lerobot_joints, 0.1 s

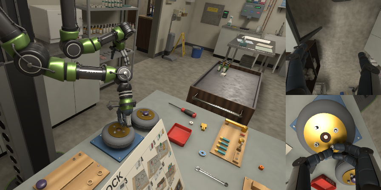R joints -45 23 61 -40 -81 -93, 502 103 79, -2 0 -100, -80 60 1, 0, tips 0 -9 129, 12 9 131, -12 4 129. L joints 63 -8 118 -43 -111 -86, 166 551 193, 4 13 -99, -98 17 -1, 126, tips 0 75 145, 12 -74 147, -12 -74 147. Torso joints 845. Base. Camera 837 -486 648, -35 79 -50, 88 46 12
{"right_j1.pos": -44.9, "right_j2.pos": 23.0, "right_j3.pos": 61.2, "right_j4.pos": -39.7, "right_j5.pos": -80.8, "right_j6.pos": -93.0, "right_grip.pos": 0, "right_thumb_x.pos": 0.0, "right_thumb_y.pos": -8.7, "right_thumb_z.pos": 128.7, "right_index_x.pos": 11.5, "right_index_y.pos": 9.2, "right_index_z.pos": 131.2, "right_middle_x.pos": -11.5, "right_middle_y.pos": 3.5, "right_middle_z.pos": 128.6, "left_j1.pos": 62.9, "left_j2.pos": -7.6, "left_j3.pos": 118.4, "left_j4.pos": -42.8, "left_j5.pos": -110.6, "left_j6.pos": -85.7, "left_grip.pos": 100, "left_thumb_x.pos": 0.0, "left_thumb_y.pos": 75.2, "left_thumb_z.pos": 145.4, "left_index_x.pos": 11.5, "left_index_y.pos": -74.1, "left_index_z.pos": 146.5, "left_middle_x.pos": -11.5, "left_middle_y.pos": -74.1, "left_middle_z.pos": 146.5, "t1.pos": 844.8, "forward.pos": 0.0, "left.pos": 0.0, "turn_left.pos": 0.0}

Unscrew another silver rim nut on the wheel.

{"right_j1.pos": -43.0, "right_j2.pos": 15.1, "right_j3.pos": 72.7, "right_j4.pos": -30.6, "right_j5.pos": -61.0, "right_j6.pos": -127.2, "right_grip.pos": 0, "right_thumb_x.pos": 0.0, "right_thumb_y.pos": -4.3, "right_thumb_z.pos": 126.2, "right_index_x.pos": 11.5, "right_index_y.pos": 2.8, "right_index_z.pos": 127.8, "right_middle_x.pos": -11.5, "right_middle_y.pos": 3.7, "right_middle_z.pos": 128.5, "left_j1.pos": 62.9, "left_j2.pos": -7.6, "left_j3.pos": 118.4, "left_j4.pos": -42.8, "left_j5.pos": -110.6, "left_j6.pos": -85.6, "left_grip.pos": 100, "left_thumb_x.pos": 0.0, "left_thumb_y.pos": 75.2, "left_thumb_z.pos": 145.4, "left_index_x.pos": 11.5, "left_index_y.pos": -74.1, "left_index_z.pos": 146.5, "left_middle_x.pos": -11.5, "left_middle_y.pos": -74.1, "left_middle_z.pos": 146.5, "t1.pos": 844.8, "forward.pos": -0.2, "left.pos": -0.1, "turn_left.pos": 0.0}
